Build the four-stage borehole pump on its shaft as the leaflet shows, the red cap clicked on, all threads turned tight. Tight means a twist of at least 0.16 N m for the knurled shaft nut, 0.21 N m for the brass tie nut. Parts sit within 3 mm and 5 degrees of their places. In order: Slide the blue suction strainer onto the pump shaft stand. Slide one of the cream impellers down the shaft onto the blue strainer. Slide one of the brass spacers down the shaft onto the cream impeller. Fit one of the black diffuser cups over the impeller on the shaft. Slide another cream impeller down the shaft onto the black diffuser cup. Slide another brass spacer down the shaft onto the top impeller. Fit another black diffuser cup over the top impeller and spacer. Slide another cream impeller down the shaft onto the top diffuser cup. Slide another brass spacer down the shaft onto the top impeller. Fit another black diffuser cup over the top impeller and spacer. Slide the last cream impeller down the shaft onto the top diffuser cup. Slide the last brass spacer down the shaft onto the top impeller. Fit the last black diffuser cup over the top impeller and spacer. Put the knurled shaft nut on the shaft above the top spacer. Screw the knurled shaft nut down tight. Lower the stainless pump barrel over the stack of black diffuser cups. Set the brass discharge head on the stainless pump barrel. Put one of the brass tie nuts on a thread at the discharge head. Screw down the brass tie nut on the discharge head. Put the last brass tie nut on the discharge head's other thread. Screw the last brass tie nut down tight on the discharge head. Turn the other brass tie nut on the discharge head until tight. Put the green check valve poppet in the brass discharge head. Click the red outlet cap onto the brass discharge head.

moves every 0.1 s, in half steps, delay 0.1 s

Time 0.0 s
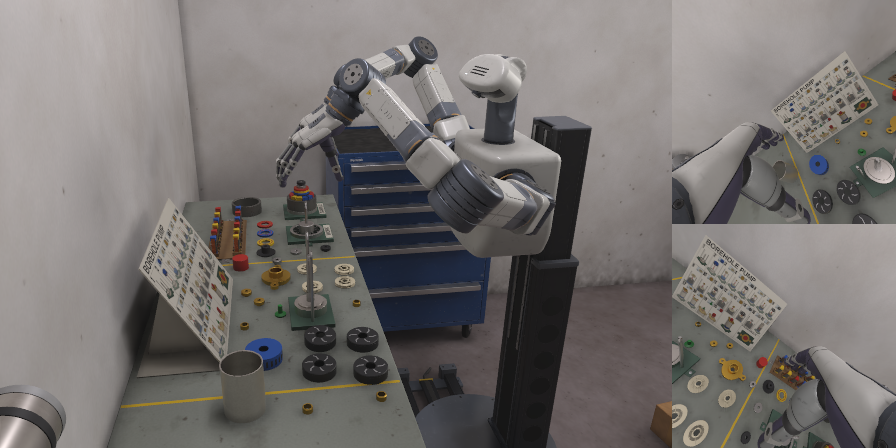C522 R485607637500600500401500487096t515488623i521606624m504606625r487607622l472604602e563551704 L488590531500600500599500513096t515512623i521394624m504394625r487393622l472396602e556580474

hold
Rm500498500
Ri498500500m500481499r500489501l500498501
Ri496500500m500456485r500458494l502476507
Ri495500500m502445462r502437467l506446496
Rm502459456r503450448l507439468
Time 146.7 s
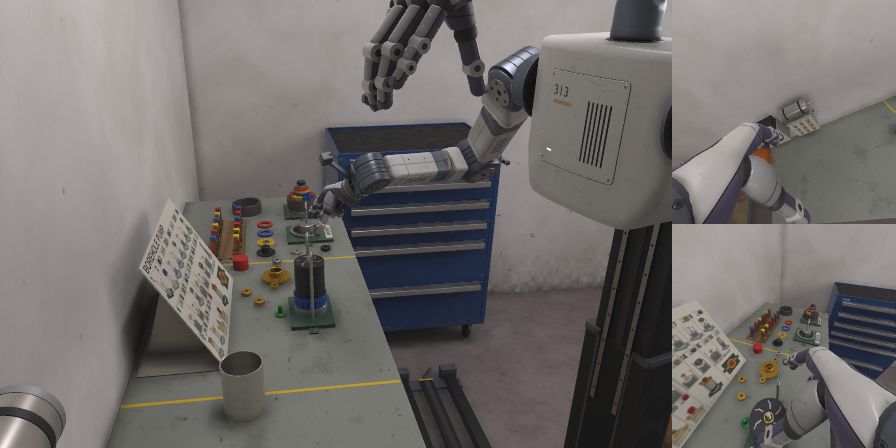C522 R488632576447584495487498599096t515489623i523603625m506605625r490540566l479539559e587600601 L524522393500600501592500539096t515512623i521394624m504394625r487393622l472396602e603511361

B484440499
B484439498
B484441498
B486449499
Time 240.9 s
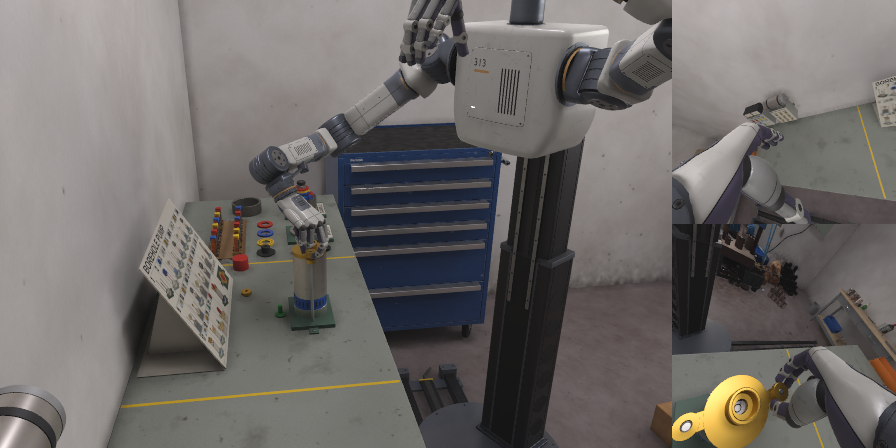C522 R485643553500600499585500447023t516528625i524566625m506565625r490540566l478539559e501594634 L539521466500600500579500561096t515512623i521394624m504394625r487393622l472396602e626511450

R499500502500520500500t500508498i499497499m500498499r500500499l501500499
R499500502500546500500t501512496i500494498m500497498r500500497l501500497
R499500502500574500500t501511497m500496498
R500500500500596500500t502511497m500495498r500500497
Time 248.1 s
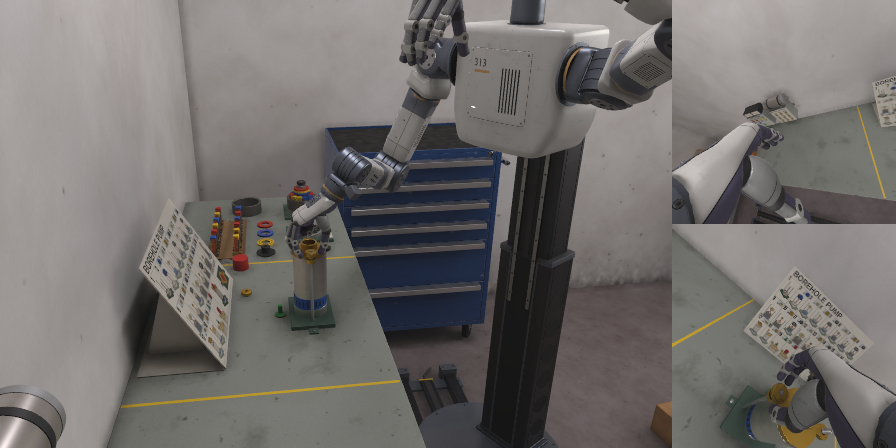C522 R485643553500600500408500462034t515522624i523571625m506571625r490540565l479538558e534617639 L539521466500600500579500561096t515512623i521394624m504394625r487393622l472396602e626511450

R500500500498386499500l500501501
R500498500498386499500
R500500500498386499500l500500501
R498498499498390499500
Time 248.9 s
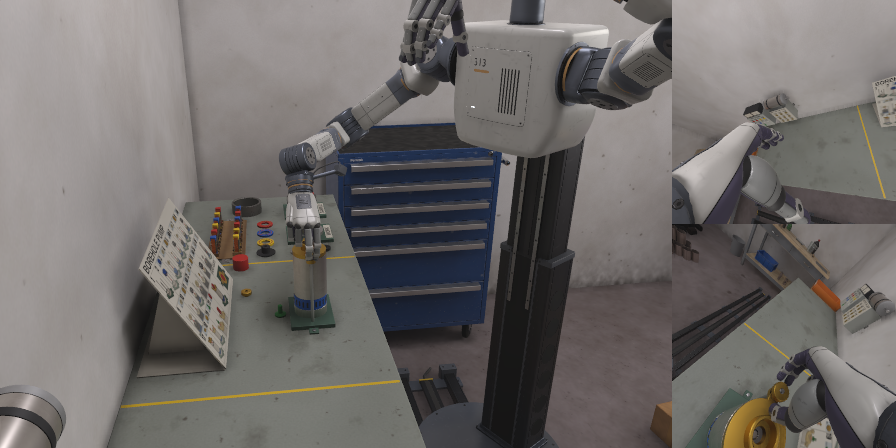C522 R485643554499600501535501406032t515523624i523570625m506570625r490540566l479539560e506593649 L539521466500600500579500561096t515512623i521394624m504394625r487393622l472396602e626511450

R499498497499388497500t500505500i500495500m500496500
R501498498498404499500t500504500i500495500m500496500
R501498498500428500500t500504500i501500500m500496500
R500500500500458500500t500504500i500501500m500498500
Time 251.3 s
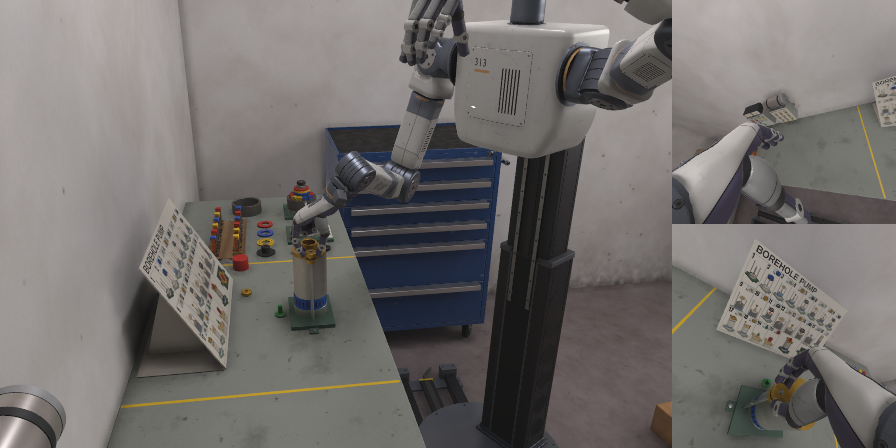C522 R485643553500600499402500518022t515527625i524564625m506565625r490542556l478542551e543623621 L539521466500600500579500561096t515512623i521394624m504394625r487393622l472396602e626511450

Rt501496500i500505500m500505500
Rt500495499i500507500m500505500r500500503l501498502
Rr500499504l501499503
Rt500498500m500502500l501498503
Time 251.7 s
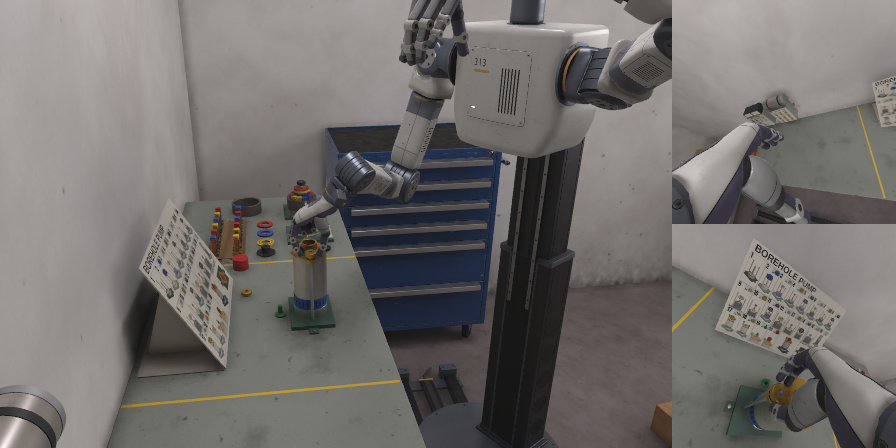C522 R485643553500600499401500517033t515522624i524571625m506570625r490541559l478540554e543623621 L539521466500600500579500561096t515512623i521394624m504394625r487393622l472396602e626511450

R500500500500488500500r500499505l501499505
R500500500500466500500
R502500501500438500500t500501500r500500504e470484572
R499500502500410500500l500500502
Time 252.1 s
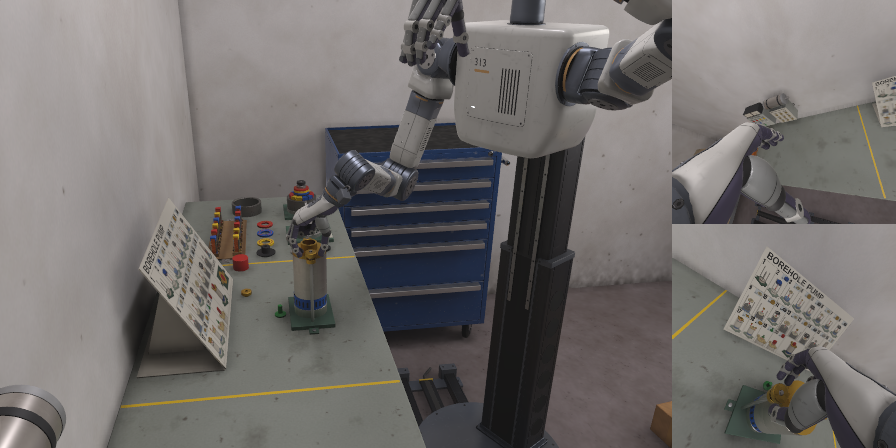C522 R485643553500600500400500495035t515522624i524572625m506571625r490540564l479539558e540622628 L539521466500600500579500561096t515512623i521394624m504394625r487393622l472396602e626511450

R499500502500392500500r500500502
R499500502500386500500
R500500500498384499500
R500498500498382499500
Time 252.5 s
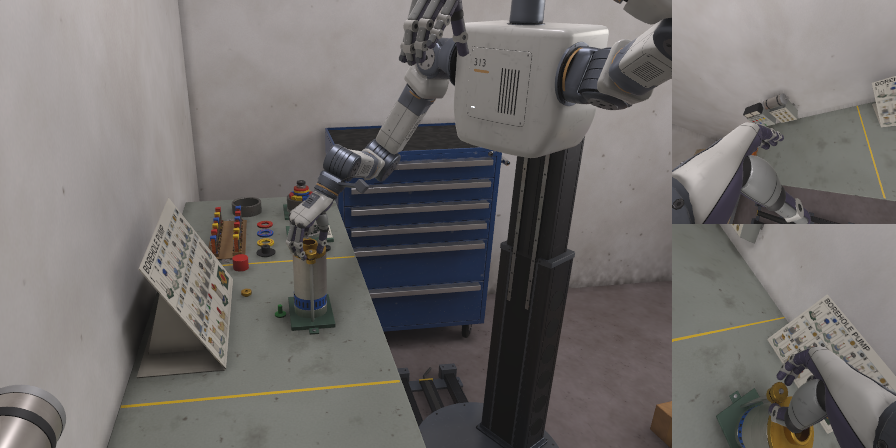C522 R485643553500600501432500427034t515522624i524572625m506571625r490540566l479539560e527611648 L539521466500600500579500561096t515512623i521394624m504394625r487393622l472396602e626511450

R500498500498386499500
R497498501498388499500
R497500501498388499500e436448487
R498498499498386499500
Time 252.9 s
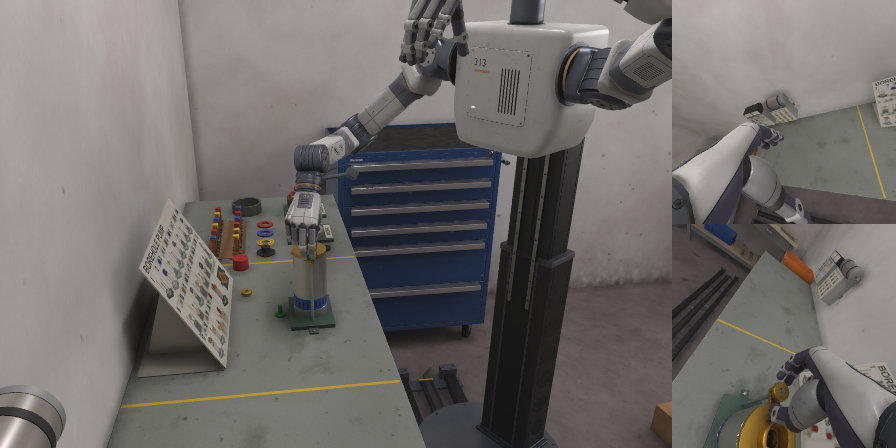C522 R485643554499600501503501400034t516523624i524572625m506571625r490540566l479539560e512596653 L539521466500600500579500561096t515512623i521394624m504394625r487393622l472396602e626511450

R499498497499384497500t499504500i500496500m500496500
R499498497499386497500
R501500498499392497500t500504500i500496500m500495500
R501500498498410499500t500504500i500496500m500495500
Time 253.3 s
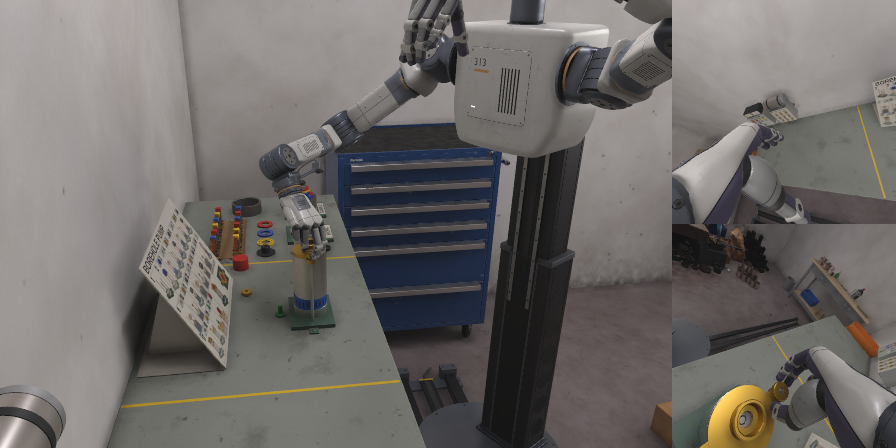C522 R485643553500600499573500432026t515527624i524568625m506567625r490540566l479539560e502593639 L539521466500600500579500561096t515512623i521394624m504394625r487393622l472396602e626511450

R500498500500436500500t500504500i500496500m500495500
R500498500500468500500t500499500i500496500m500495500
R499500502502500501500t500501500i499500500m500499500
R501500503502530501500t500505499i499498499m500498499r500500499l500501499
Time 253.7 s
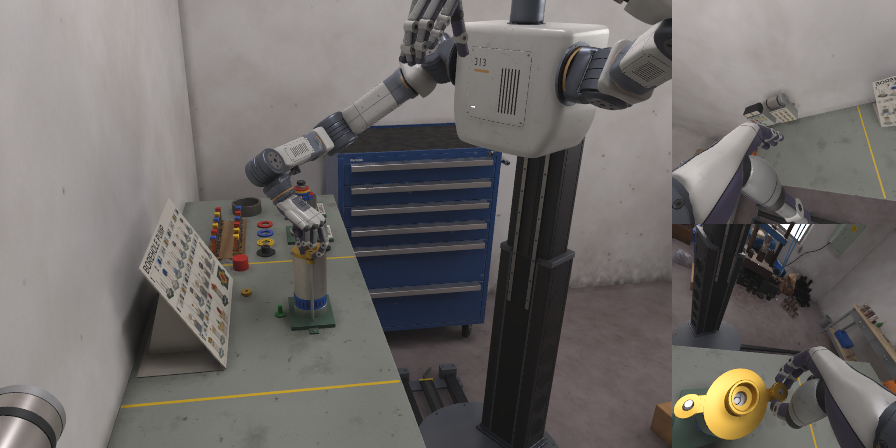C522 R485643553500600499589500453022t515527625i524565626m506564626r490540566l479539560e500592632 L539521466500600500579500561096t515512623i521394624m504394625r487393622l472396602e626511450

R499500502500558500500t501511497i499496499m500497498r500500497l501500497
R499500502501588498500t502512497i499495499m500495498
R499500502501606498500r500500497l501501497
R501500503500612500500i499494499m499494498r500500497l501500497
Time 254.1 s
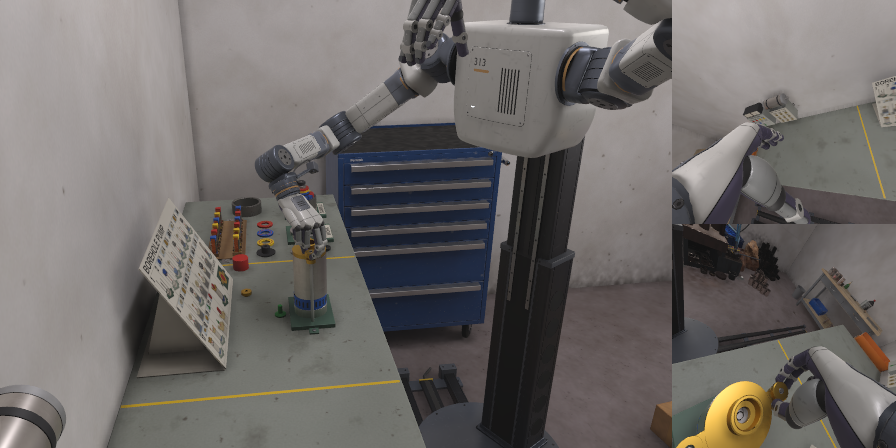C522 R485643553500600501552500414020t514530624i523565625m507564625r490540563l479539557e505594645 L539521466500600500579500561096t515512623i521394624m504394625r487393622l472396602e626511450

R502500501497612501500r500500497l501500498e551520566
R503500499497612501500r500500497l500500498e567544543
R503500499500612500500
R501500498500612500500r500501497l500500498e578568489
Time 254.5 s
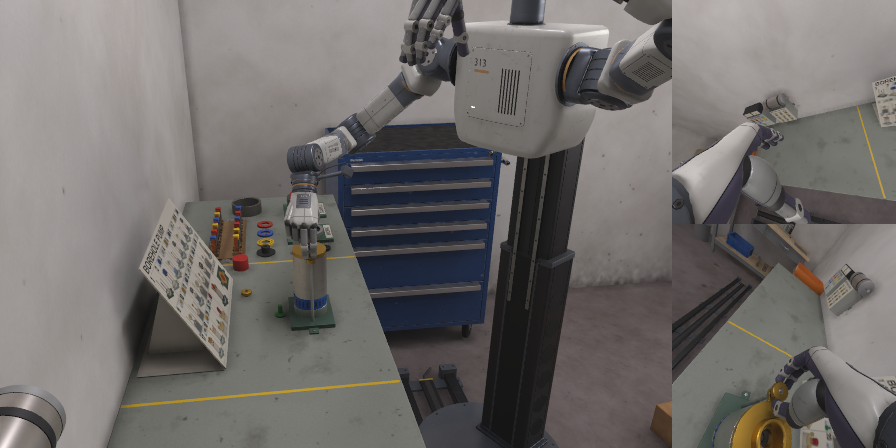C522 R485643553500600500478500402020t514530624i523565626m506564625r490540560l479540554e517601654 L539521466500600500579500561096t515512623i521394624m504394625r487393622l472396602e626511450

R501500498500616500500
R500500500499618502500l500501498
R500500500499618502500
R498500499502620501500r499501499
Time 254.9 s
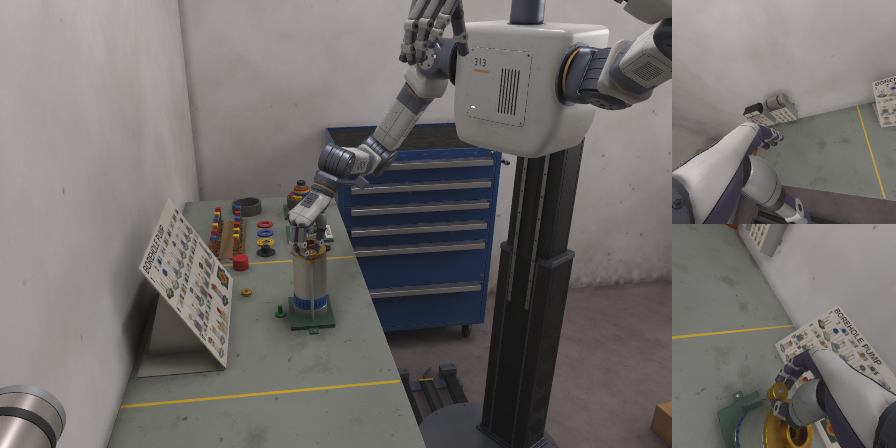C522 R485643554500600499415500448019t514529624i523565626m506563625r490541557l479540552e533616643 L539521466500600500579500561096t515512623i521394624m504394625r487393622l472396602e626511450

R499500497502614501500
R499500497502596501500t502511497m500496498r500501499l500501499
R499500497502572501500t501508498i500497499m500498499e516512424
R498500499502538501500t501502500i500499500m500499500l500500501
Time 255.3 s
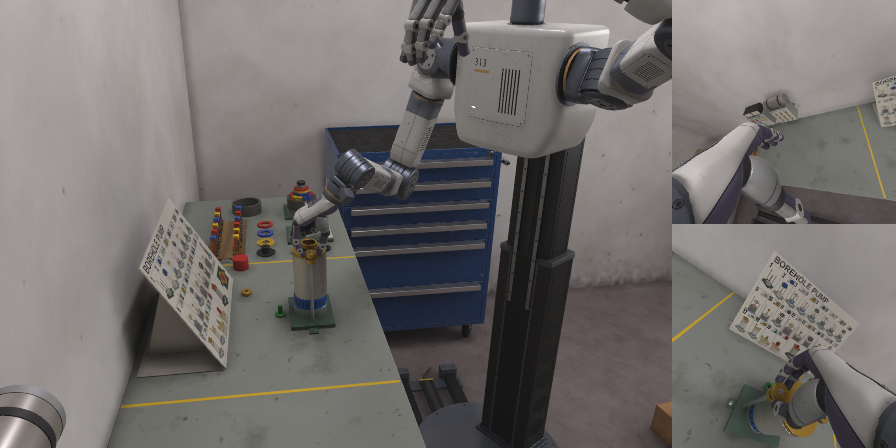C522 R485643553500600499401500511020t514529624i523564626m506563625r490542556l478541551e543623623 L539521466500600500579500561096t515512623i521394624m504394625r487393622l472396602e626511450

Rt501499500i500502500m500501500r500499501l500499501
Rt501497500i500504500m500503500
Rt501496500i500506500m500506500
Rt501494500i500506500m500507500r500499502l500500502
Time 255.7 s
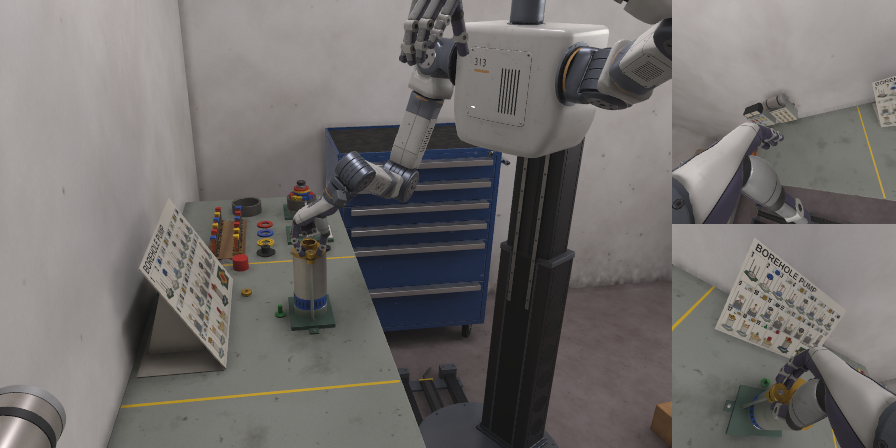C522 R485643553500600500401500517027t514525624i524568626m506566625r490541557l478540552e542623621 L539521466500600500579500561096t515512623i521394624m504394625r487393622l472396602e626511450

Rt501496500r500500506l501499505
Rt501499500l501499505
R500500500500484500500r500499503l501500502
R500500500500462500500t500501500m501501500r500500502l500500502
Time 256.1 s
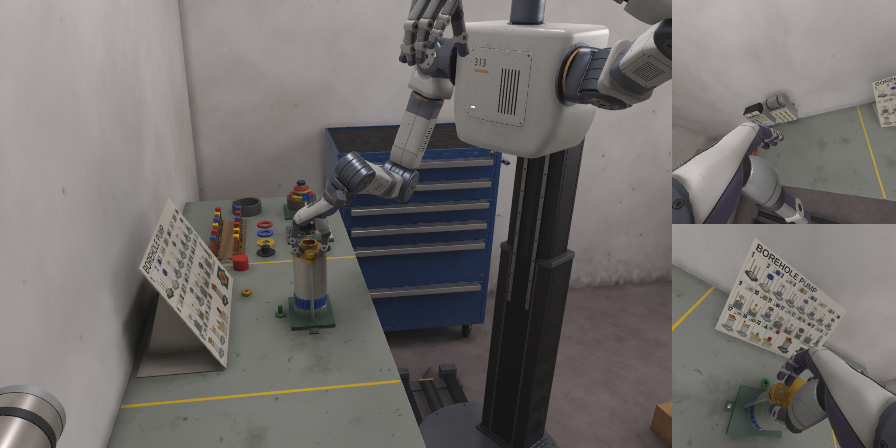C522 R485643553500600500401500514034t515522624i524572626m506571625r490540563l479539557e542623622 L539521466500600500579500561096t515512623i521394624m504394625r487393622l472396602e626511450

R499500502500432500500r500500502e469482580
R499500502498406499500r500500502l500499502
R499500502498390499500r500500502l500500502
R499498502498386499500
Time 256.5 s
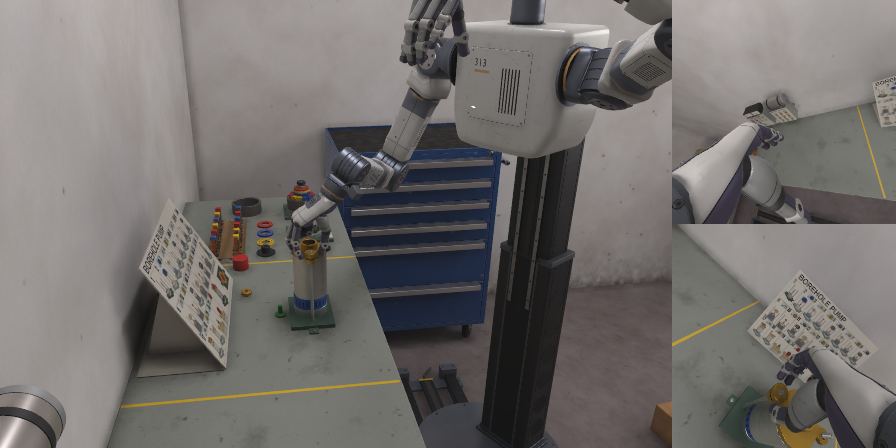C522 R485644553500600500410500456034t515522624i524572626m507572625r490540565l478539559e534617640 L539521466500600500579500561096t515512623i521394624m504394625r487393622l472396602e626511450

R500498500498386499500
R500498500498386499500
R500500500498388499500
R497498501498390499500
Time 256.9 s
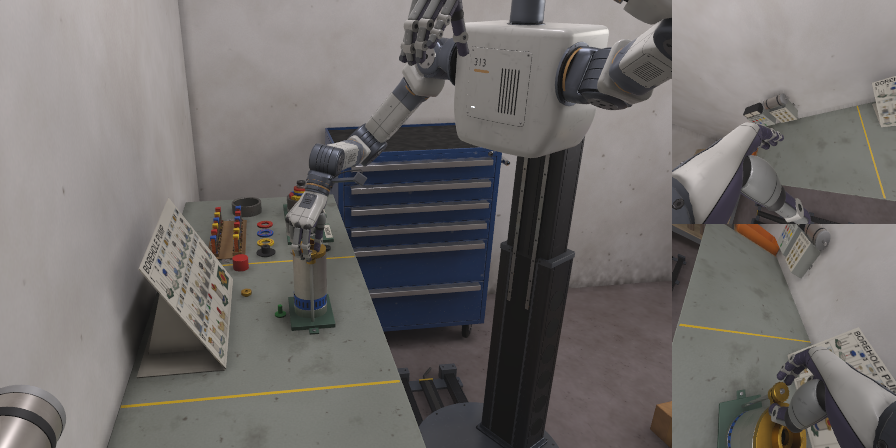C522 R486644553500600501468501405034t515522624i524572626m507572625r490540566l478539560e518601654 L539521466500600500579500561096t515512623i521394624m504394625r487393622l472396602e626511450

R496498500498390499500
R496498500498386499500e447472456
R498500499498386499500t500505500i500494500m500496500
R501500498499386497500
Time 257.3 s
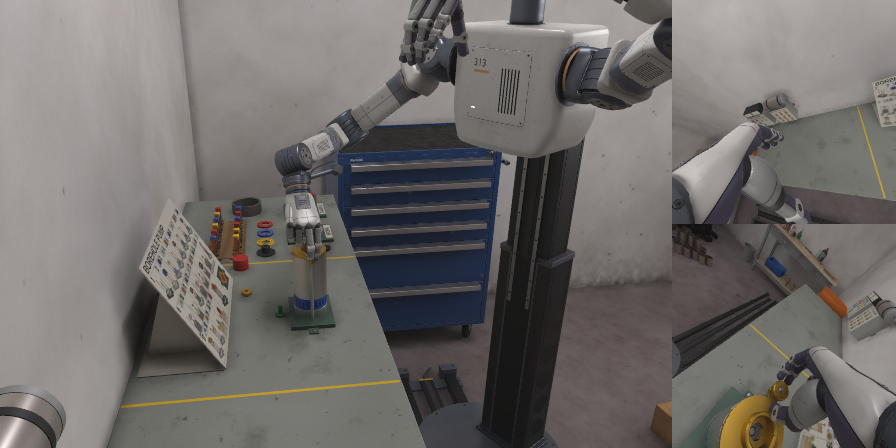C522 R485644554499600500543501410032t515524624i524571626m507571625r490540566l478539560e506594647 L539521466500600500579500561096t515512623i521394624m504394625r487393622l472396602e626511450

R501498498499396497500t500505500i500494500m500495500
R501498498501416498500t500504500i500494500m500495500
R500498500500444500500t500504500i500499500m500495500
R500498500500474500500t500501500i500498500m499500500
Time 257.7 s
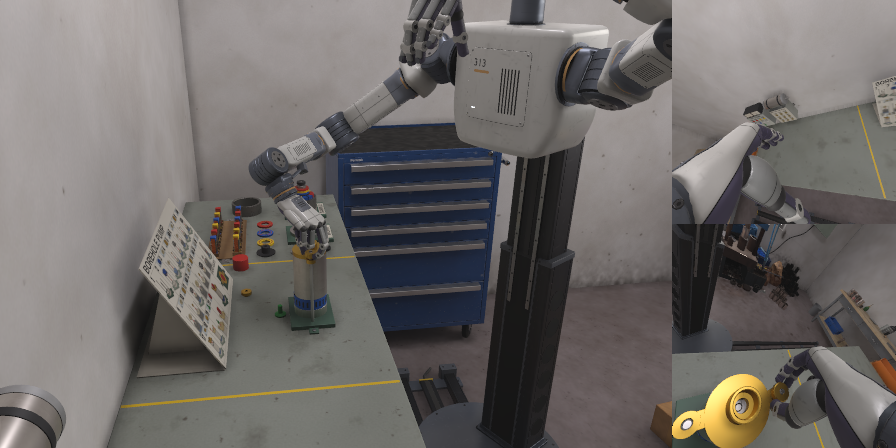C522 R485643553500600499586500450022t515528625i524565626m507565625r490540566l478539560e500593633 L539521466500600500579500561096t515512623i521394624m504394625r487393622l472396602e626511450

R499500502500506500500t500506498i499497499m500499499r500500499l501500499
R500500500500536500500t500510497i499494498m500497498r500500497l501500497
R500500500500564500500t500511497i499494498m500495498
R500500500500592500500t501511497i499494498m500494498r500500497l501500497
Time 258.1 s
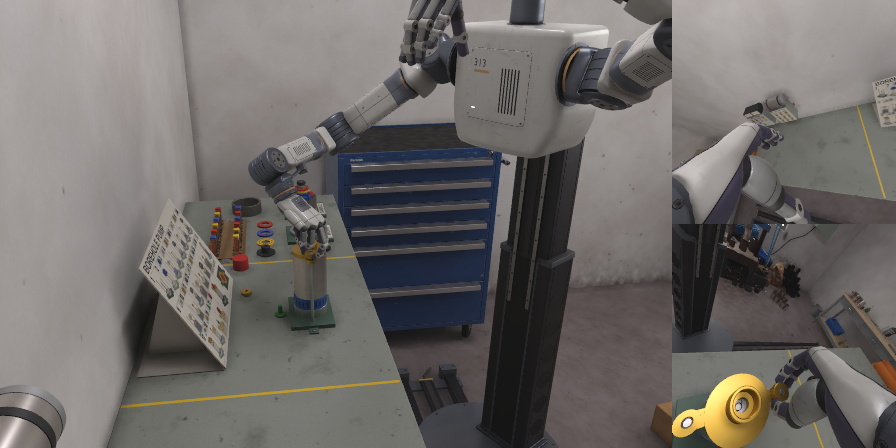C522 R485643553500600500575500433020t515529624i524564625m506566625r490540563l479539557e502594638 L539521466500600500579500561096t515512623i521394624m504394625r487393622l472396602e626511450

R500500500500606500500r500500497l500500498
R498500499500610500500l500500498
R498498499500608500500r500500497l500500498e551522555
R498500499500608500500e564544533
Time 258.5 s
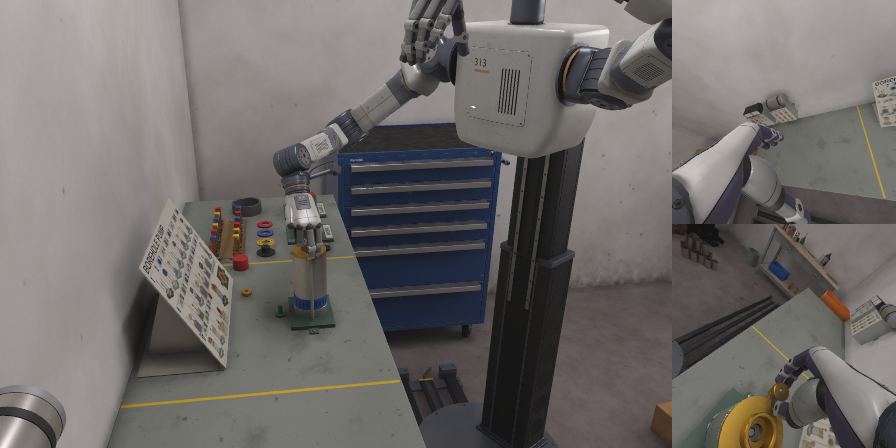C522 R485643553500600500510500401020t515530624i524564625m507566625r491540560l479539555e510596652 L539521466500600500579500561096t515512623i521394624m504394625r487393622l472396602e626511450

R498500499500610500500r500501497l500501498
R498500499500614500500e579570483
R498500499500616500500
R497500501500616500500r499501499l500501498
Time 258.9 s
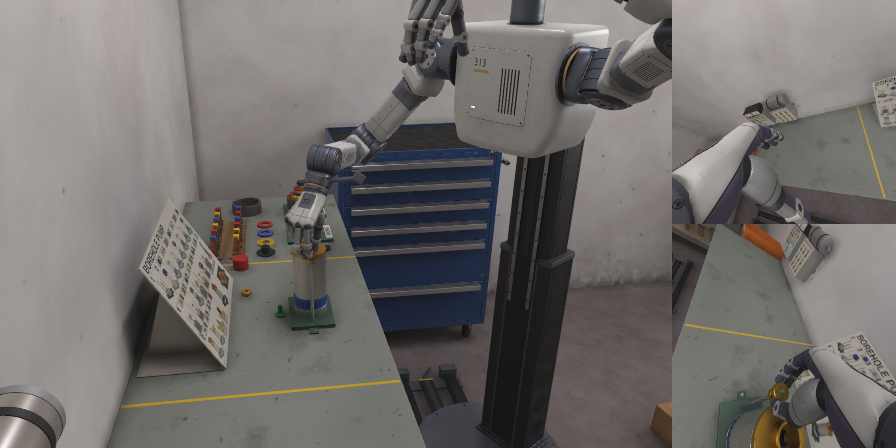C522 R485643553501600499438500422020t515529624i524564625m507565625r491541558l479540553e526609650 L539521466500600500579500561096t515512623i521394624m504394625r487393622l472396602e626511450

R497500501502616501500
R497500501502616501500
R497500501502608501500r500501499
R497498501502590501500
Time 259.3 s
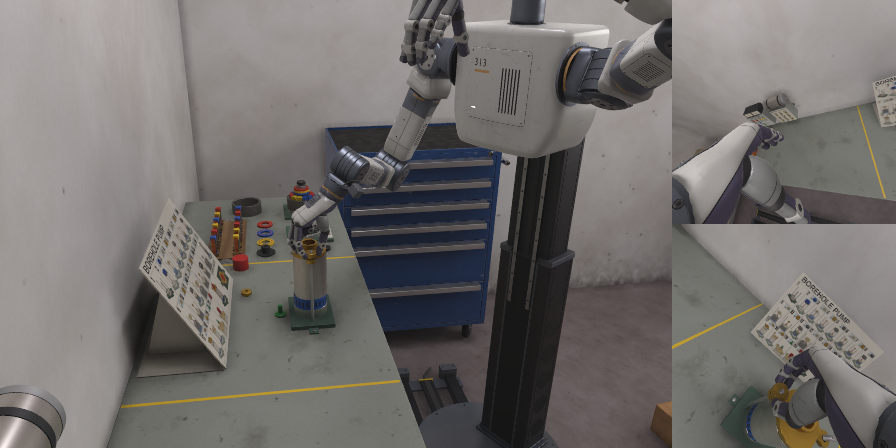C522 R485644553501600498401501489020t515529624i524564625m507565625r490542557l478541551e541622630 L539521466500600500579500561096t515512623i521394624m504394625r487393622l472396602e626511450

R497498501504562502500t501507498i500496499m500497499e508510434
R497498501502532501500t500501500i500499500m500499500r500500501
R497498501502508501500t500498500i500502500m500502500r500499501
Rt500497500i500505500m500504500
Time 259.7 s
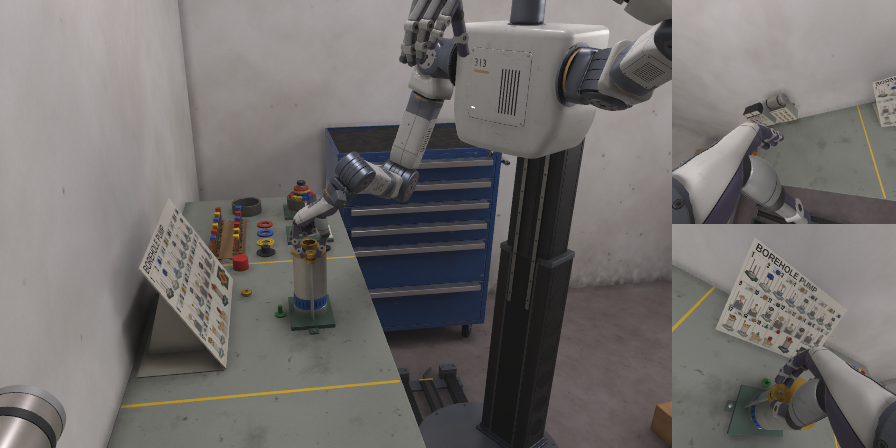C522 R485643553500600499402500518023t515527625i524564625m507565625r490542557l478541551e542623621 L539521466500600500579500561096t515512623i521394624m504394625r487393622l472396602e626511450

Rt500496500i500507500m500506500r500499501l500499501
Rt500496500r500498503l500499503
Rr500499506l500499503
Rt500499500l501499506
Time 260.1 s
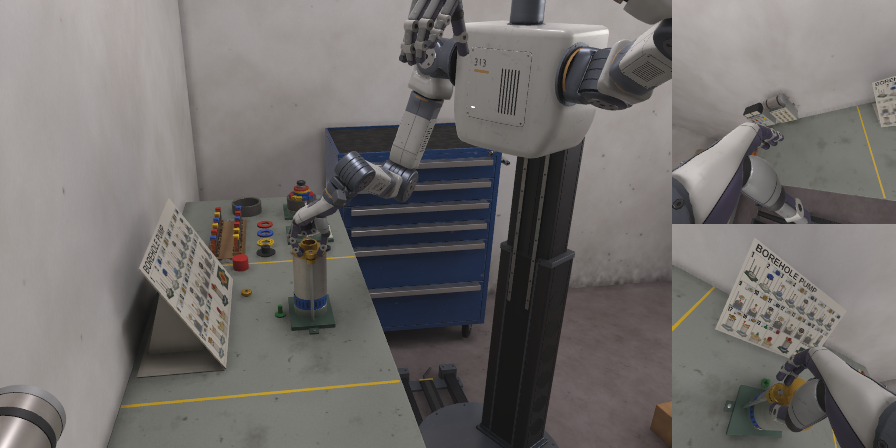C522 R485643553500600500401500517033t515523624i524571625m507571625r490540560l478540553e542623621 L539521466500600500579500561096t515512623i521394624m504394625r487393622l472396602e626511450

Rl501499504
R502500501500492500500r500500502l500500503
R502500501500470500500r500500502l500500502
R500502500500442500500r500500502e474484569
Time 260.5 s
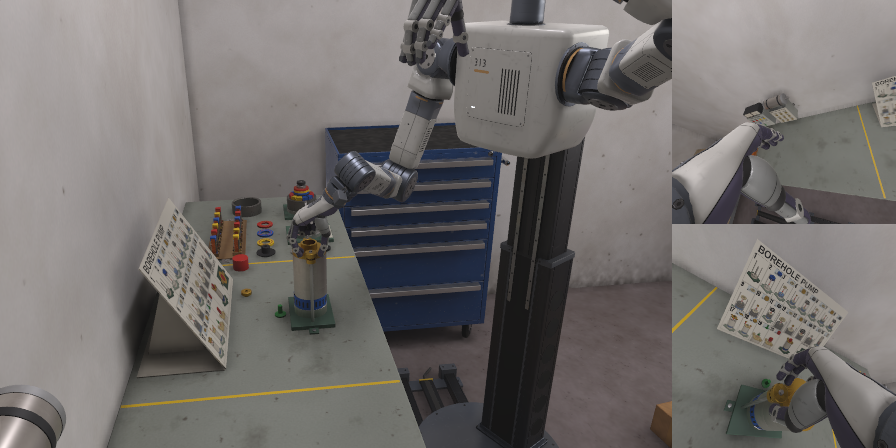C522 R485643553500600500400500509034t515522624i524571625m507571625r490540564l478539558e541623624 L539521466500600500579500561096t515512623i521394624m504394625r487393622l472396602e626511450

R499502502500414500500
R499500502498394499500l500500501
R499500502498386499500
R500498500498386499500
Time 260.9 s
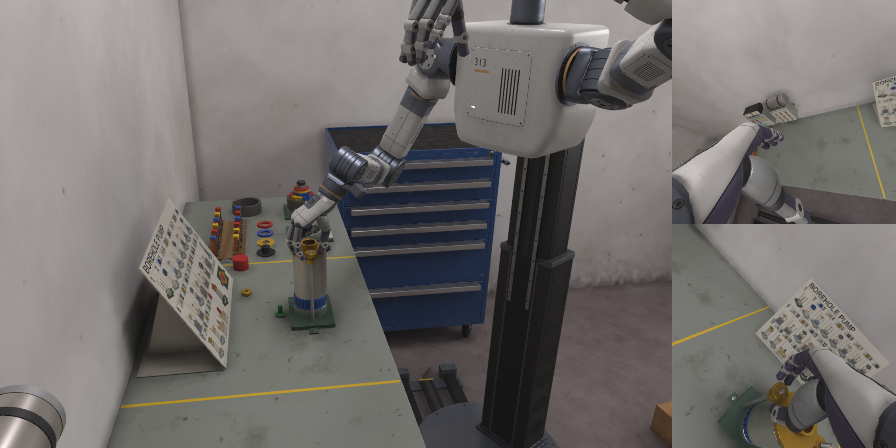C522 R485644553500600501417501445034t515522624i524571625m507571625r490540566l478539559e531615644 L539521466500600500579500561096t515512623i521394624m504394625r487393622l472396602e626511450

R500498500498386499500
R498498499498388499500
R498498499498390499500
R497498501498392499500
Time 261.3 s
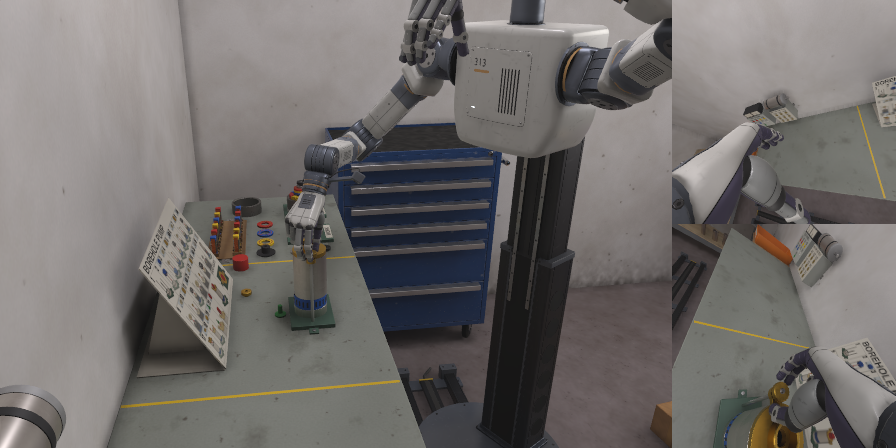C522 R486644553500600501480501402034t515522624i524571625m507571625r490540566l478539560e515599654 L539521466500600500579500561096t515512623i521394624m504394625r487393622l472396602e626511450

R497498501496394498500e448466470
R498498499498392499500t500505500i500495500m500496500
R499500497499388497500t500504500
R499498497499392497500t500505500i500495500m500496500
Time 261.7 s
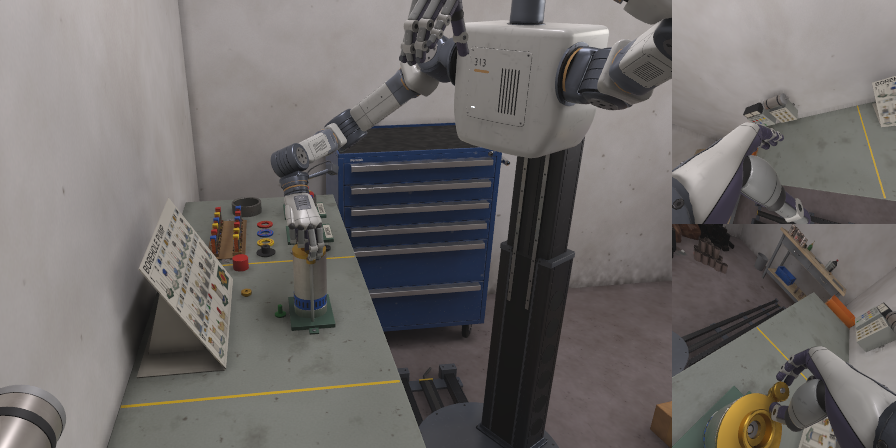C522 R485644554499600500552501414027t515526624i524568625m507569625r490540566l478539560e505594645 L539521466500600500579500561096t515512623i521394624m504394625r487393622l472396602e626511450

R499498497499408497500t500504500i500495500m500495500
R501498498500430500500t500504500i500495500
R500500500500464500500t500499500i499499500m500495500
R500500500500492500500t500504499i499498499m499500500
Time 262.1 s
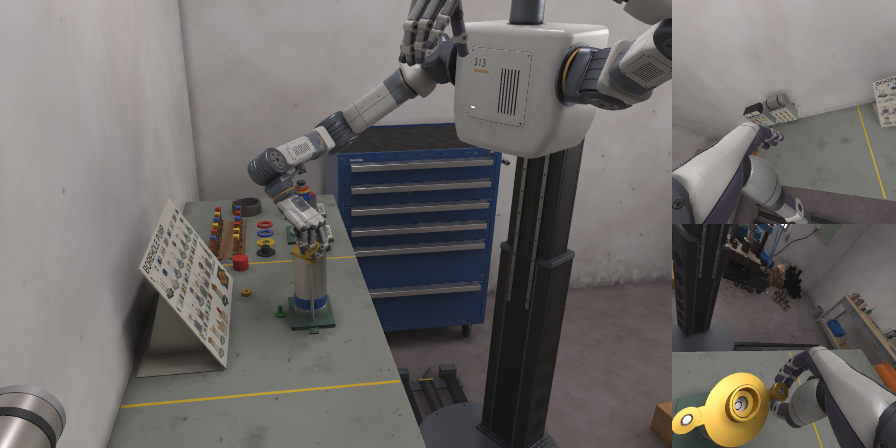C522 R485643553500600499586499449022t516527625i524565626m507564625r490540566l478539560e500592633 L539521466500600500579500561096t515512623i521394624m504394625r487393622l472396602e626511450

R499500502500526500500t500509498i499496499m499499499r500501498l501500498
R499500502500552500500t500510498r500500497
R499500502500582500500m500498499r500500497l501500497
R500500500500600500500t502509498i499494499m500496499r500500497
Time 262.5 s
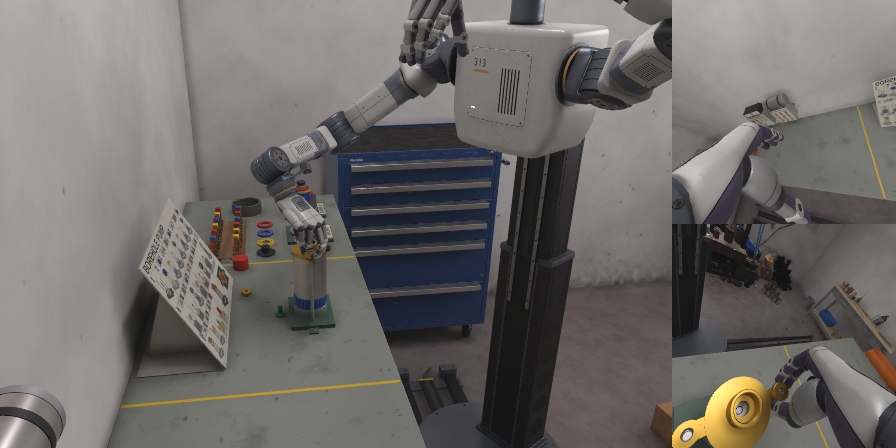C522 R485643553500600500566500425021t514529624i524565626m506565625r490540563l479539557e503593641 L539521466500600500579500561096t515512623i521394624m504394625r487393622l472396602e626511450

R500500500500610500500r500500497l500500498
R501500498500608500500t502510497i499493498m500495498r500500497l500500498e543512563
R501500498500608500500t502511497m500495498r500500497l500501498e561538540
R501500498500608500500t502512497i499493498m500495498l501501498e571558516
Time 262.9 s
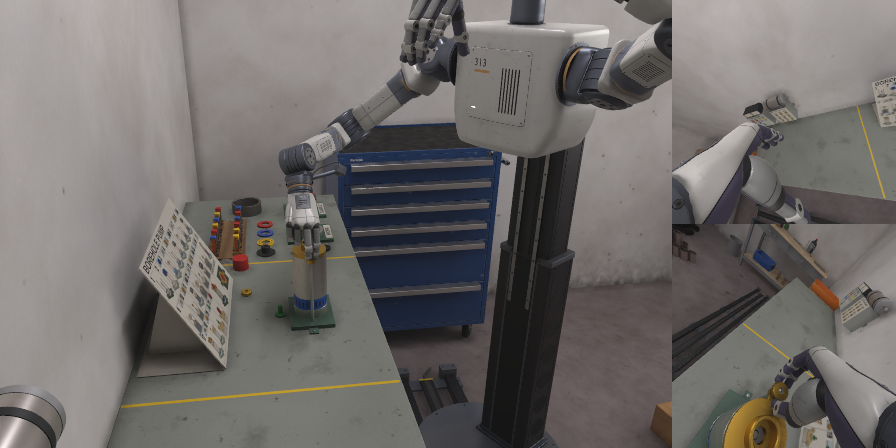C522 R485643553500600500497500400020t515529624i524564626m506565625r490540560l479540555e512597654 L539521466500600500579500561096t515512623i521394624m504394625r487393622l472396602e626511450

R500500500500612500500r500501498l500501498
R498500499500612500500r500501498l500501498
R498500499500612500500
R498500499502614501500
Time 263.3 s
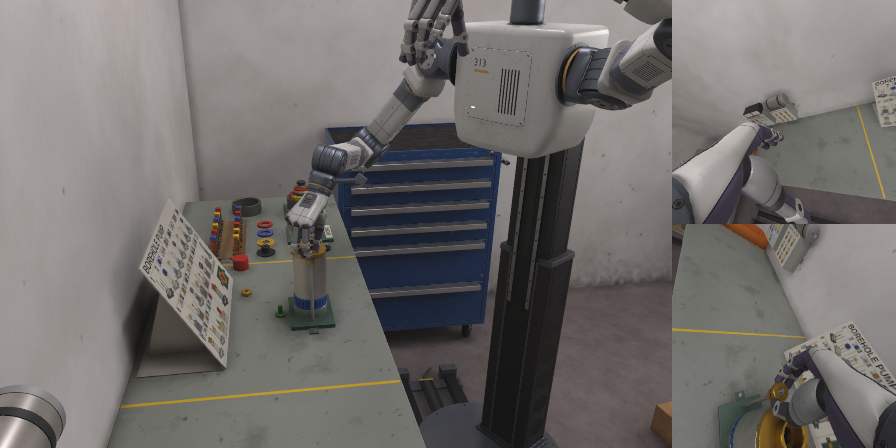C522 R485643553501600499428500430020t515529625i525564626m506564625r491541557l479541552e528611649 L539521466500600500579500561096t515512623i521394624m504394625r487393622l472396602e626511450

R498500499502614501500r499501499l500501499
R498500499502614501500
R498500499503598499500
R498500499503576499500t502510497i499495498m500497499r500501499
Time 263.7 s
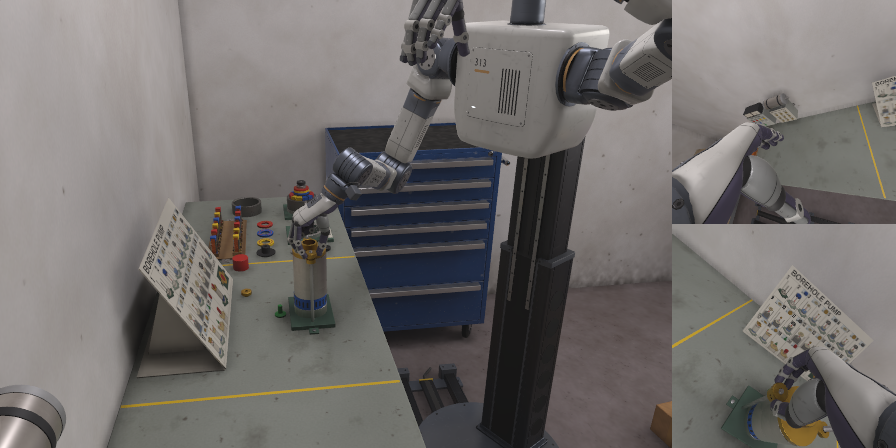C522 R485643553500600498400500499020t515528625i524563626m506564625r490542556l478542551e541622628 L539521466500600500579500561096t515512623i521394624m504394625r487393622l472396602e626511450

R498500499503542499500t501504499i499498500m500499500r500501500
Rt500499500i500501500m500501500r500499500
Rt500497500i500504500m500503500r500499501
Rt500496500i500506500m500505500
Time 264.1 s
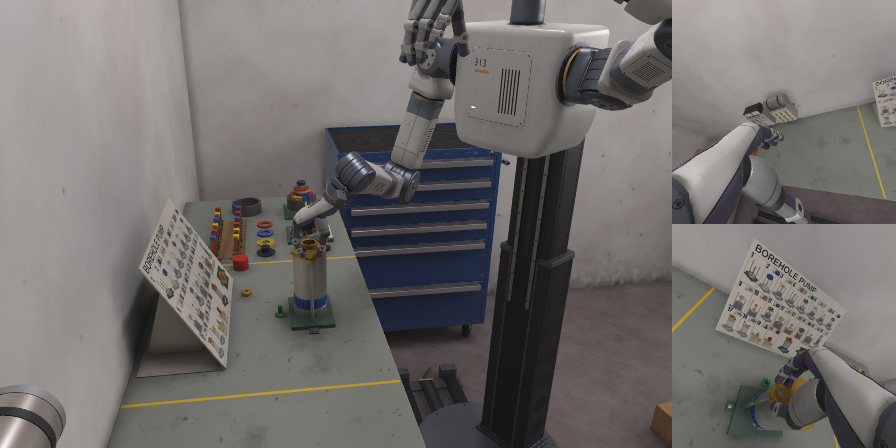C522 R485643553500600499401500517024t515525625i524564626m506565625r490541556l478542551e543623621 L539521466500600500579500561096t515512623i521394624m504394625r487393622l472396602e626511450

Rt500495499i500508500m500506500r500499504l500498503
Rt500497500i500505500l500499503
Rt501499500r500499507l500499504
hold
